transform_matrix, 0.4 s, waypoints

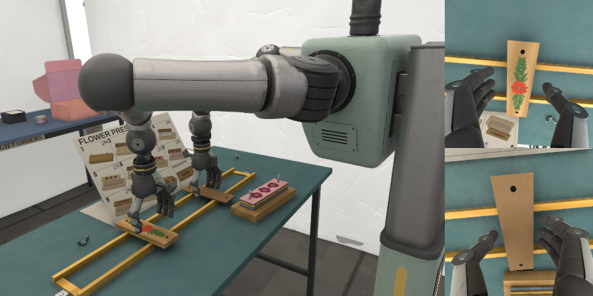R 541 44 38, 0 -4 -100, 10 -99 4, 70, tips 0 -46 145, 23 43 147, 0 42 147, -23 42 147. L 472 332 74, 1 -3 -100, -11 99 -3, 83, tips 0 51 145, 23 -50 147, 0 -50 147, -23 -50 146. Base. Camera -225 821 554, 62 -71 -32, -76 -65 -3
right matrix: 0.995 0.103 0.001 0.541 0.103 -0.994 -0.036 0.044 -0.003 0.036 -0.999 0.038; gripper: 0.070; thumb: 0.000 -0.046 0.145; index: 0.023 0.043 0.147; middle: 0.000 0.042 0.147; ring: -0.023 0.042 0.147
left matrix: -0.994 -0.108 0.005 0.472 -0.108 0.994 -0.031 0.332 -0.002 -0.031 -1.000 0.074; gripper: 0.083; thumb: 0.000 0.051 0.145; index: 0.023 -0.050 0.147; middle: 0.000 -0.050 0.147; ring: -0.023 -0.050 0.146
base: 0.000 0.000 0.000

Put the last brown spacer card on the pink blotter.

right matrix: 0.995 0.103 0.000 0.541 0.103 -0.994 -0.037 0.045 -0.003 0.037 -0.999 0.032; gripper: 0.064; thumb: 0.000 -0.041 0.145; index: 0.023 0.039 0.147; middle: 0.000 0.039 0.147; ring: -0.023 0.039 0.147
left matrix: -0.994 -0.108 0.005 0.472 -0.108 0.994 -0.031 0.333 -0.002 -0.032 -1.000 0.074; gripper: 0.084; index: 0.023 -0.049 0.147; middle: 0.000 -0.049 0.146; ring: -0.023 -0.049 0.146
